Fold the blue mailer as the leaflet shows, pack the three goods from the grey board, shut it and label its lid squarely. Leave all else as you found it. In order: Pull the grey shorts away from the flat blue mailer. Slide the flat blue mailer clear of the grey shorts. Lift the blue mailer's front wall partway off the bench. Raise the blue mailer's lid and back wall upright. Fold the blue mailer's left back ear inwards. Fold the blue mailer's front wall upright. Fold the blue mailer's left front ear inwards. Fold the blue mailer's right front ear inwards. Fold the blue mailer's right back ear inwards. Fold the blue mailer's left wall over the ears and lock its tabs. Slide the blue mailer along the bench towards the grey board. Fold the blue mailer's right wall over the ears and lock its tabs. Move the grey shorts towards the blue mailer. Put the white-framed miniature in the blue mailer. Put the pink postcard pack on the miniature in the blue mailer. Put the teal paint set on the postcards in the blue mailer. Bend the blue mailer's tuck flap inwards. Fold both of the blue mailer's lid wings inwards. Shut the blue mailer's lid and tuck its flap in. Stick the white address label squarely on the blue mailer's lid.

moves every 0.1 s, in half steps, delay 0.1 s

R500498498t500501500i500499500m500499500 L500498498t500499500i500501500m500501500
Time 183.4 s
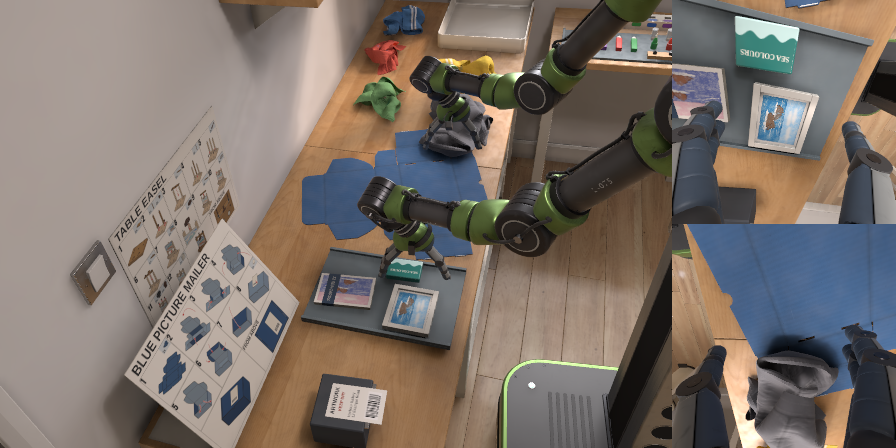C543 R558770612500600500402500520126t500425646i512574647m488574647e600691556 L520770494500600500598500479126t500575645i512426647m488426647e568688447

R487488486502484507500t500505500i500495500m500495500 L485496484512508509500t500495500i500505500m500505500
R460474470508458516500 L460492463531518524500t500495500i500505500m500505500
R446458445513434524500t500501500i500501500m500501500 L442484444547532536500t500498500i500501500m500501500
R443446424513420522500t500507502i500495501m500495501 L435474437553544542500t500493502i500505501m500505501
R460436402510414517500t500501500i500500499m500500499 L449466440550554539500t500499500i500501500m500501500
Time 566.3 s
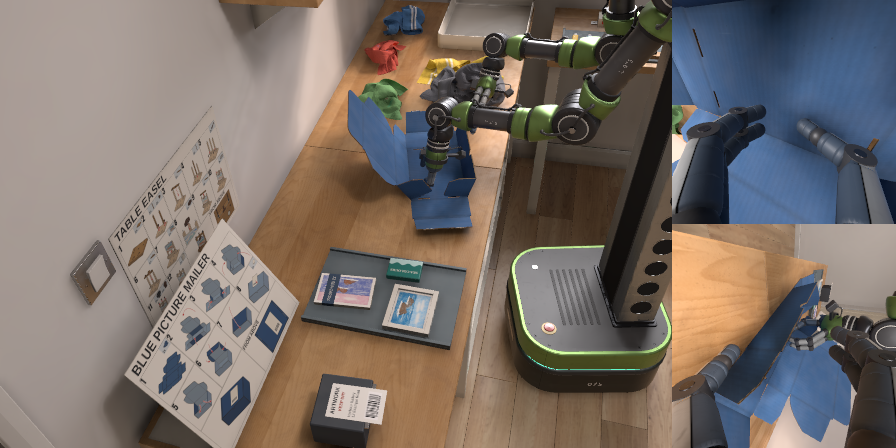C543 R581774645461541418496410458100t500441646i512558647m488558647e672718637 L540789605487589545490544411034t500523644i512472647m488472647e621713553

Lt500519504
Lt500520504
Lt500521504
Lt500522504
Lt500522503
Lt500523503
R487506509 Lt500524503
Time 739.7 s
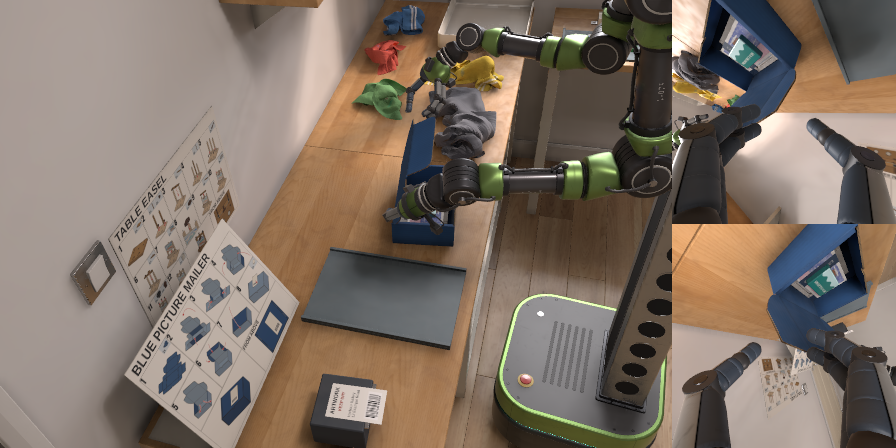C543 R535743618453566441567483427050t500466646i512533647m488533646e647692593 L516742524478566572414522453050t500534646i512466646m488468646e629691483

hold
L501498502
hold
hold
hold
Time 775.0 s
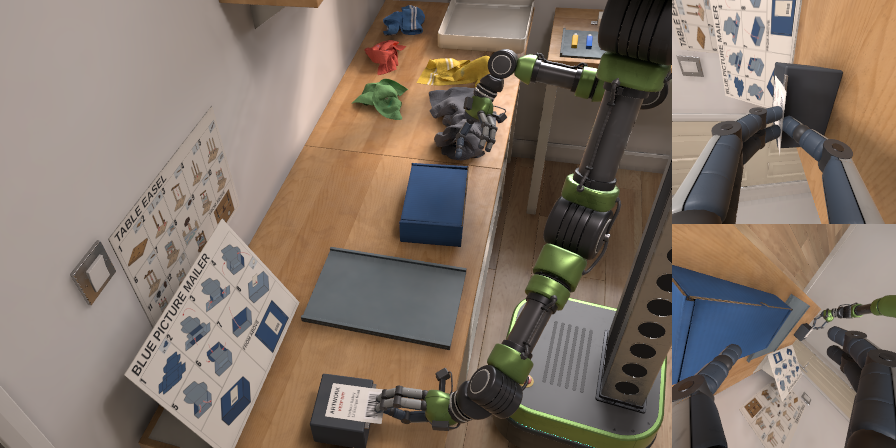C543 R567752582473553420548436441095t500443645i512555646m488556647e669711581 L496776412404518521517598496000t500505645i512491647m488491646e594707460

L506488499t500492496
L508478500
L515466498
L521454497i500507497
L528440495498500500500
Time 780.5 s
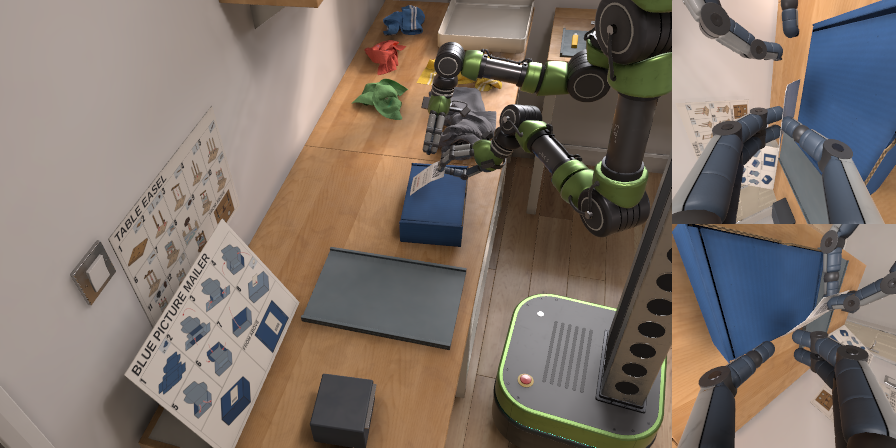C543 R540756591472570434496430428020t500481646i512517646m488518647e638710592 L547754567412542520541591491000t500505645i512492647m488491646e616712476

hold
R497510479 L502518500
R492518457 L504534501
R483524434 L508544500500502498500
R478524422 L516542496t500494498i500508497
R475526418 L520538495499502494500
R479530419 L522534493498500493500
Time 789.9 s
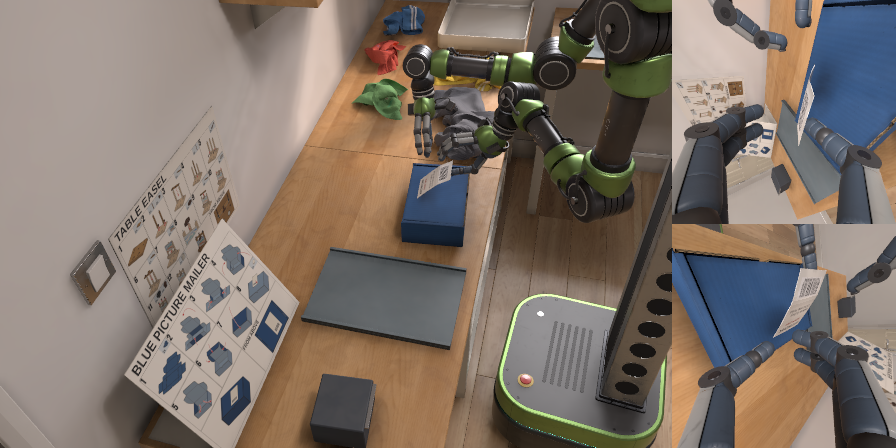C543 R537757591494563423473425440020t500481646i512518646m488518647e618703598 L550749567413549497549587492045t500532646i512470647m488470647e613712487

hold
hold
hold
R499498496501500496500 L494510501
R498500491502500492500 L489522501
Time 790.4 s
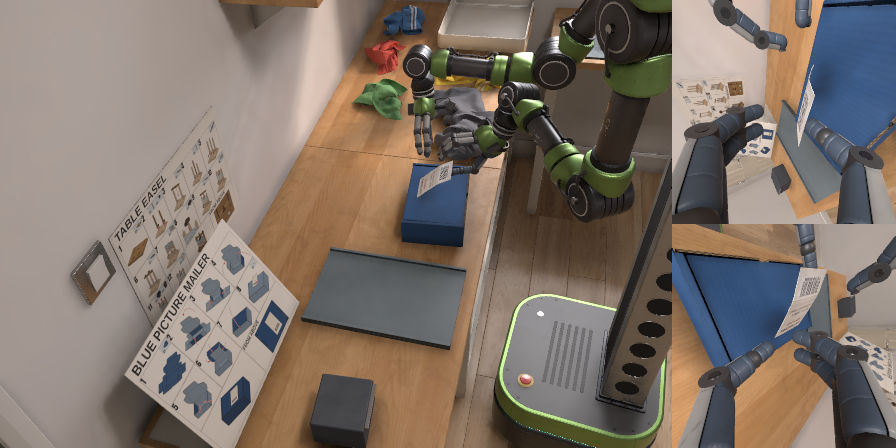C543 R537757591494563423473425440020t500481646i512518646m488518647e618703598 L550749567413549497549587492045t500532645i512470647m488470647e613712487

R496500484503500488500 L492530500500500498500
R495504480501500488500 L500532498
R490504475501500488500 L509532496
R489506468501498488500 L516532496
R489508462501498488500 L517532496
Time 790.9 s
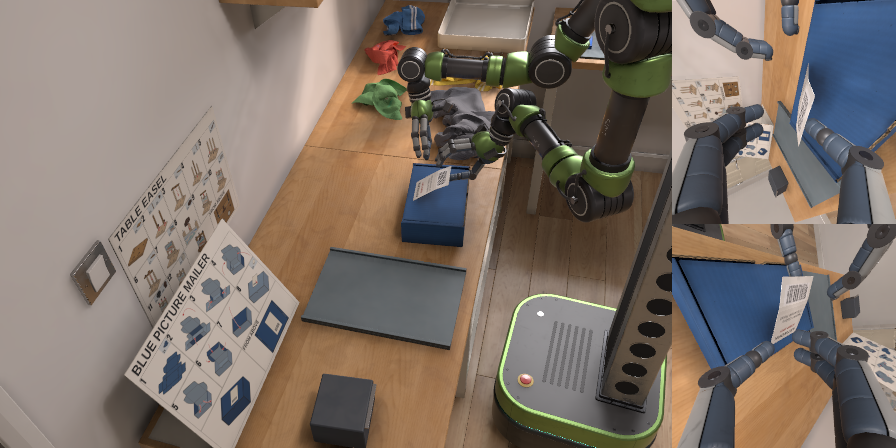C543 R536758589498564423467427440020t500481646i512518646m488518647e615701598 L549755567413549497549587492045t500532645i512470647m488470647e613712487

R486510455501498488500 L517532496
R486516449 L516534496
R485522443501500494500 L514534495
R488528441 L511530497
R489534444 L509524496
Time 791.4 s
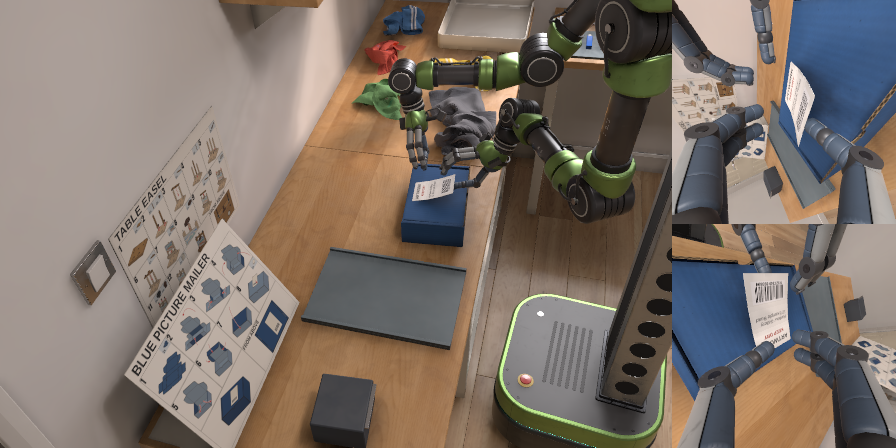C543 R533760580504565424463430439020t500481646i512518646m488518647e608698596 L552762566413549497549587492045t500532645i512470647m488470647e613712486

R493538455 L507514498500500500500
R494544466
R497544481
R500540490
R501530496
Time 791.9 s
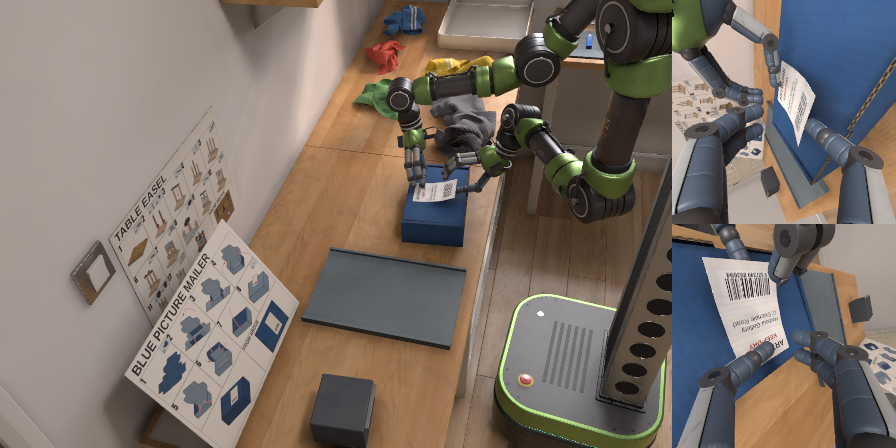C543 R531769571504565424462430439020t500481646i512518646m488518647e605696593 L553765566413549497549587492045t500532645i512470647m488470647e613712486

R502524499
hold
Rt500492503
Rt500488504
Rt500486505
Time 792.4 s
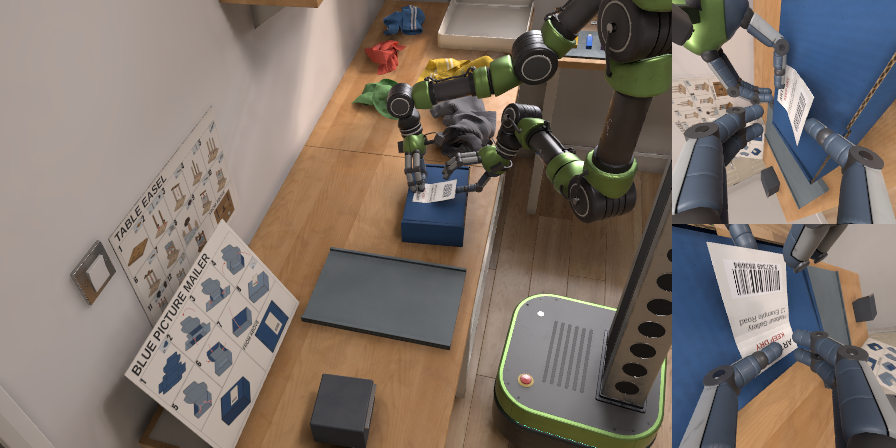C543 R531772571504565424462430439011t500490642i512518646m488518647e603695593 L553765566413549497549587492045t500532645i512470647m488470647e613712486

Rt500484505
Rt500482506
Rt500480506
Rt500479506
R503496497t500477506
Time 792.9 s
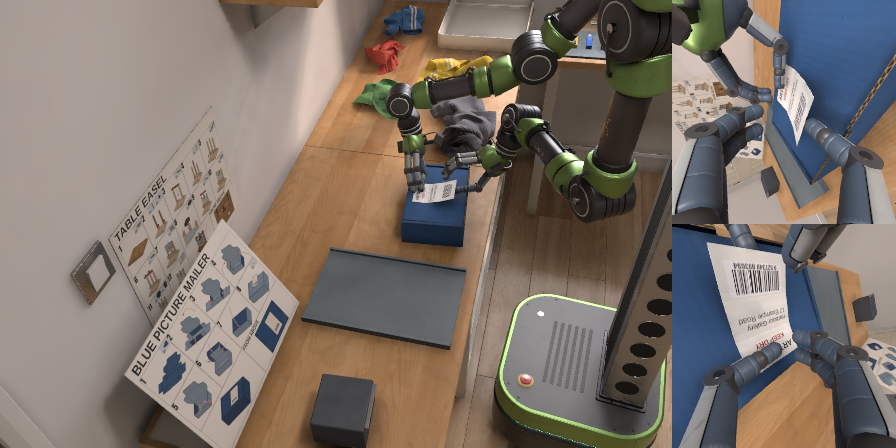C543 R531772571504565424462431439012t500489643i512518646m488518647e603695593 L553765566413549497549587492045t500532645i512470647m488470647e613712486

R503472497t500476506
R514460495t500476505
R535460492t500480503
R550472490
R554482489t500501500
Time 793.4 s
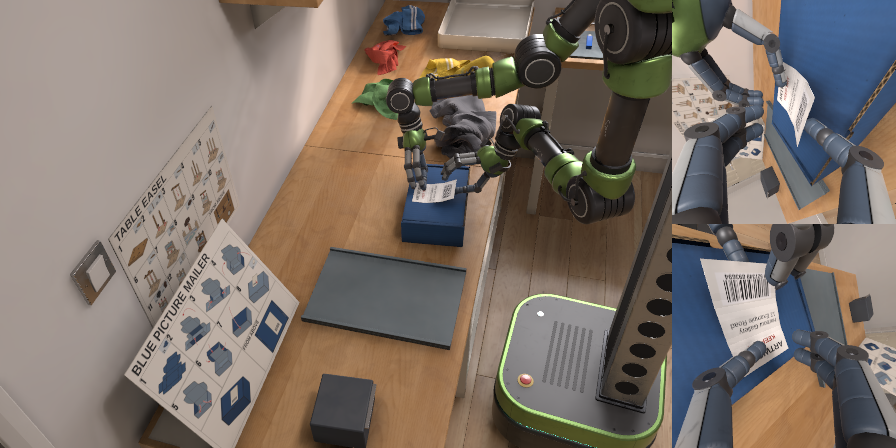C543 R532767570504565424462431439033t500468648i512518646m488518647e607698592 L552765566413549497550586492045t500532645i512470647m488470647e613712486

R542496490t500513498
R524512494t500516497
R509526496
R502536499
R500536500
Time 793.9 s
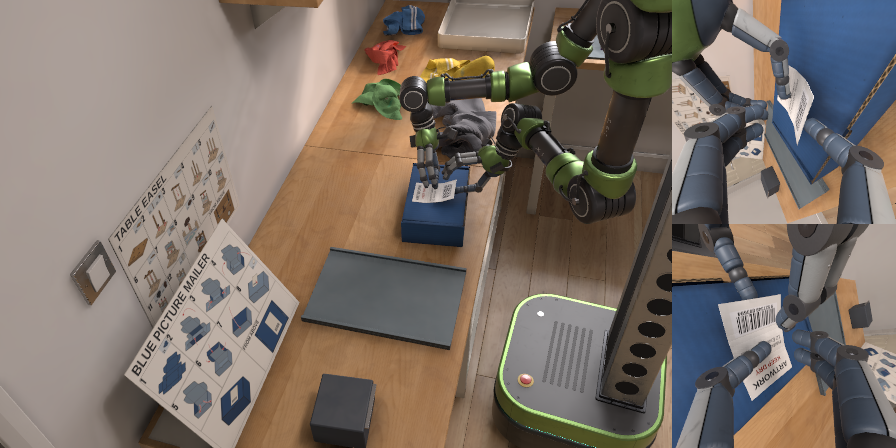C543 R539767569504565424462430439022t500478646i512518646m488518647e615702591 L553765566413549497549587492045t500532645i512470647m488470647e613712486

R502536500t500501500
R504528501
hold
Rt500492503
Rt500489504
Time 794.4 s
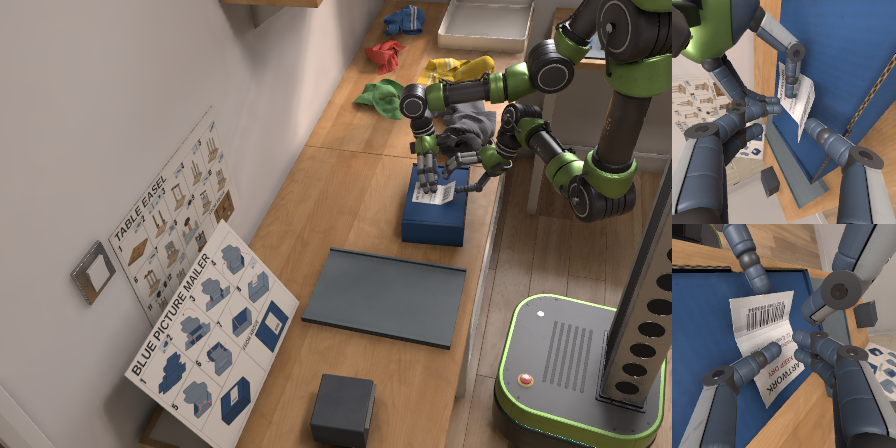C543 R539772569504565424462430439011t500489642i512518646m488518647e613701591 L553765566413549497549587492045t500532645i512470647m488470647e613712486

Rt500486505
Rt500484505
Rt500482506
Rt500480506
Rt500479506
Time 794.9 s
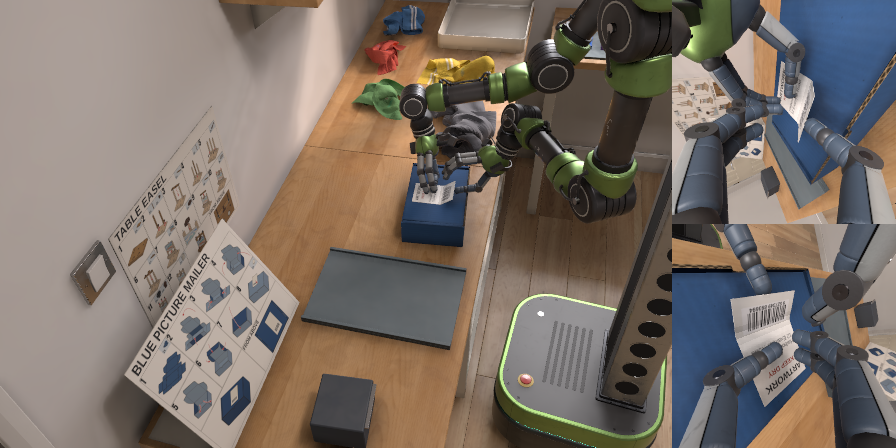C543 R539772569504565424462431439011t500490642i512518646m488518647e613701591 L553765566413549497549587492045t500532645i512470647m488470647e613712486

Rt500477506
Rt500476506
Rt500474506 L504500499
Rt500473506 L509500498
Rt500472506 L511500497
Rt500471506 L514500495
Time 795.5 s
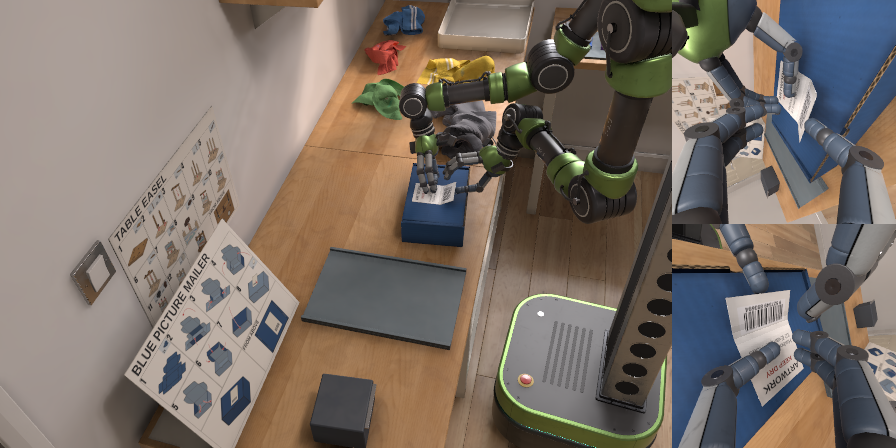C543 R539772569504565424462430439014t500487643i512518646m488518647e613701591 L554765566413549497549587492045t500532645i512470647m488470647e613712486

Rt500470506 L518500494
Rt500469506 L522498495
Rt500468506 L528496495
R503518497t500467505 L532496494
Rt500467505 L535496492
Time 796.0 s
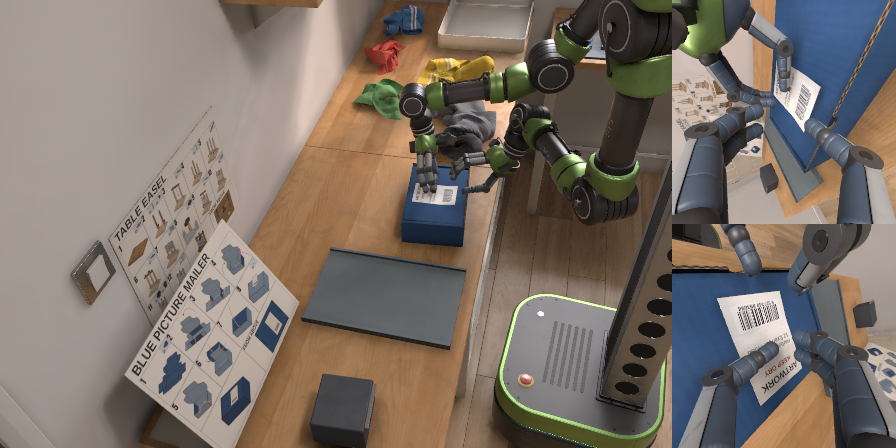C543 R539771569504565424463430439015t500485644i512518646m488518647e613701591 L558764564413549497549587492045t500532645i512470647m488470647e614712484

Rt500467505 L535496492
Rt500466504 L524498494
Rt500465504 L513498497
Rt500465504
Rt500465504
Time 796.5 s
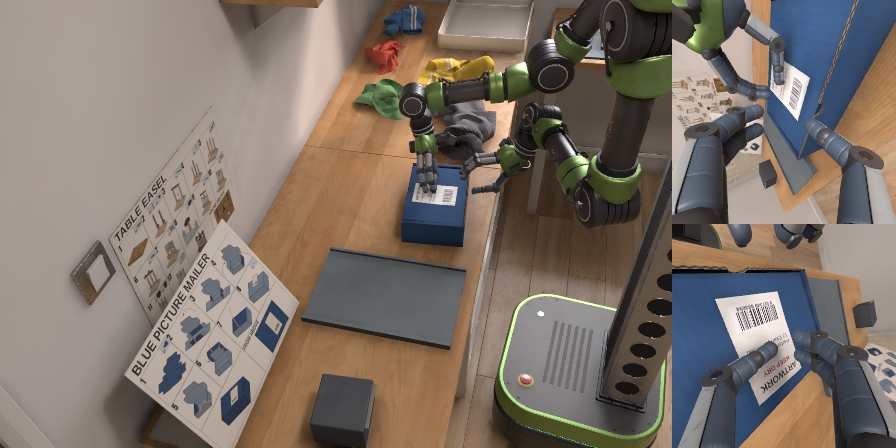C543 R539771569504565424463430439017t500484645i512518646m488518647e612701591 L564764563413549497549587492045t500532645i512470647m488470647e614712481

Rt500464504
hold
hold
hold
L498500501
L497502503
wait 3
R504496499 L509484482
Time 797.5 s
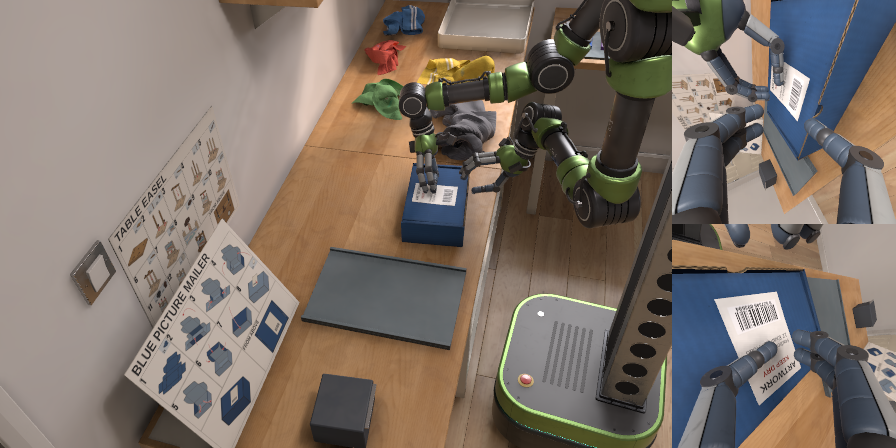C543 R539771569504565424463430439017t500484645i512518646m488518647e612701591 L564764563413549497549587492045t500532645i512470647m488470647e614712482

R509472498 L520468460
R526464496 L520456427
R548470491 L513454404
R561484488t500483500 L502454383
R564494485t500493499 L496454373
